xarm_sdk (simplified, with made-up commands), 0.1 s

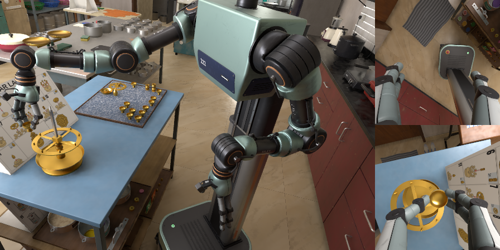R 710 -259 977, 15 14 -98, 66 -75 0, 28, tips 0 -22 145, 12 22 147, -12 23 146. L 204 238 875, 0 0 -100, -1 -100 0, 126, tips 0 75 145, 12 -74 147, -12 -74 147. Base. Camera 571 646 1526, -41 -73 -55, -90 43 10
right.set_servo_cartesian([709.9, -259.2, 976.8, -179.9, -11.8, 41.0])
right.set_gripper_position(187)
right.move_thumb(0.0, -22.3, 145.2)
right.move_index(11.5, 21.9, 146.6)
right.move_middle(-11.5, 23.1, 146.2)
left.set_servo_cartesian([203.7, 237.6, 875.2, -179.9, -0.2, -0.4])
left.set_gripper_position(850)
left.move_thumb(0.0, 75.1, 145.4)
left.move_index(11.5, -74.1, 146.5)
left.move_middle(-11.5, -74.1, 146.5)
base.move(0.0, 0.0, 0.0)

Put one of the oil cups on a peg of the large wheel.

right.set_servo_cartesian([706.9, -237.1, 960.7, -180.1, -11.9, 39.7])
right.set_gripper_position(87)
right.move_thumb(0.0, -13.8, 142.5)
right.move_index(11.5, 14.8, 144.7)
right.move_middle(-11.5, 16.4, 144.4)
left.set_servo_cartesian([203.4, 237.4, 875.3, -179.9, -0.3, -0.4])
